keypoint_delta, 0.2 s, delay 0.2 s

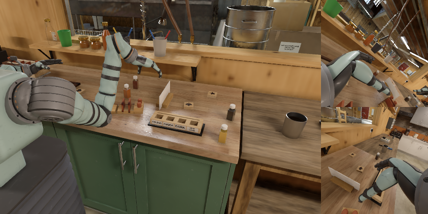R -51 364 903, 14 87 48, 96 0 -27, 81, tips 13 -11 103, 18 89 104, 3 90 105. L -531 367 1032, 98 -5 -19, -19 1 -98, 81, tips 13 10 103, 18 -89 104, 3 -89 105. Base. Camera 1494, 0 51 86, 100 0 0

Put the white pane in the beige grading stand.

R523543567500499502500500502t500500500i500500500m500500500 L500500500500500500500500500 B500500500
